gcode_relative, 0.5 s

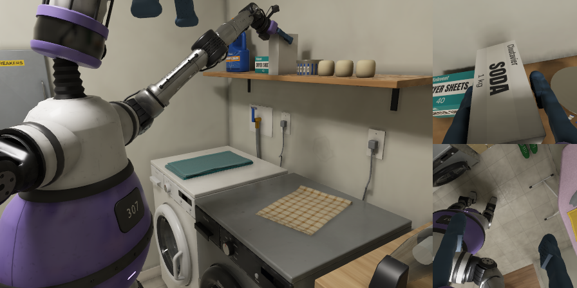R 410 -259 635, 0 0 -100, 0 -100 0, 100. L 466 840 644, 56 69 -46, 77 -63 0, 68. Camera 563 -624 582, -26 93 -26, 97 26 -3

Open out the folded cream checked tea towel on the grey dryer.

T2 G91 G1 X-48.7 Y-62.1 Z9.7 A-0.4 B0.5 C0.0 S88.0
